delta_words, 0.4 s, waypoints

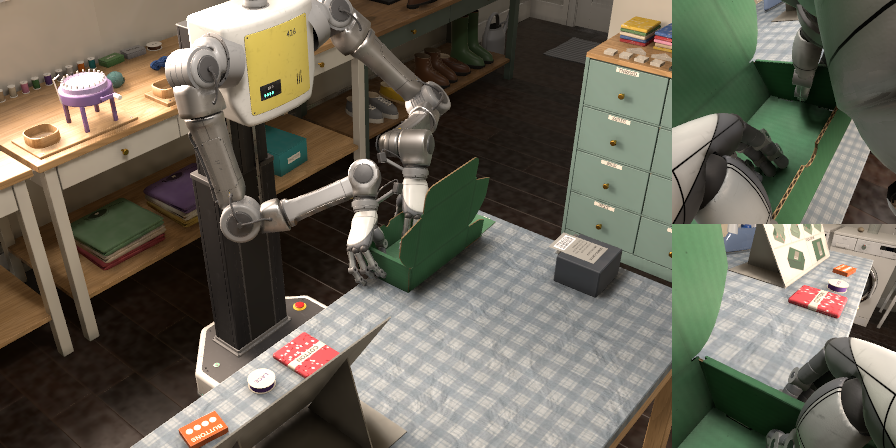R 69 1151 1544, 40 90 -18, -55 8 -83, 4, tips 17 39 132, 25 61 134, 7 59 133, -11 96 132. L 124 1150 1698, -26 96 6, -20 -11 97, 84, tips 10 -1 134, 25 -101 135, 6 -102 136, -12 -100 132. Base. Camera 2059, -2 55 84, 100 4 0

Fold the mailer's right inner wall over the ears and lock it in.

R right 30 down 2 away 28 tipaway 0 close 4t490522490i498485494m499490495r500493500 L right 28 down 2 away 30 tipaway 2 tipleft 1 close 4t500499499i500500500m500506501r501498499 B500500500
